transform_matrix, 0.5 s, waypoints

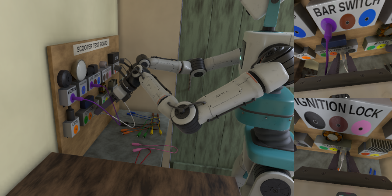R 746 -28 933, 62 11 -78, 17 -99 0, 26. L 704 172 942, 71 14 -69, 17 -99 -3, 24. Base. Camera 211 958 1320, 31 -89 -33, -94 -33 3
right matrix: 0.770 0.168 0.616 0.746 0.130 -0.986 0.107 -0.028 0.625 -0.003 -0.781 0.933; gripper: 0.026
left matrix: 0.688 0.168 0.706 0.704 0.095 -0.985 0.142 0.172 0.720 -0.031 -0.693 0.942; gripper: 0.024
base: 0.000 0.000 0.000

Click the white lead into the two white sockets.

right matrix: 0.767 0.168 0.620 0.734 0.129 -0.986 0.109 -0.030 0.629 -0.004 -0.777 0.937
left matrix: 0.687 0.169 0.707 0.691 0.095 -0.985 0.144 0.170 0.721 -0.032 -0.692 0.947; gripper: 0.026
